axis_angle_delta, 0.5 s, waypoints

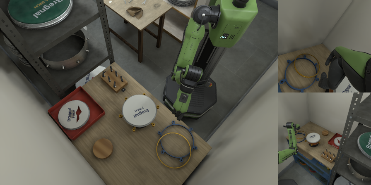R 589 -230 215, 11 -3 -99, 96 -25 11, 15, tips 17 26 107, 17 68 108, 7 44 74, -10 40 66. Base. Camera 957 -384 1116, -45 -6 -89, -14 99 0

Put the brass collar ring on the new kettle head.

position: 3.6 1.9 -7.6; rotation: 0.18 0.84 0.51 7.3; gripper: 1.5; thumb: 0.0 0.1 0.0; index: 0.0 -0.2 0.0; middle: 0.0 0.0 0.0; ring: 0.0 0.0 0.0
base: 0.0 0.0 0.0
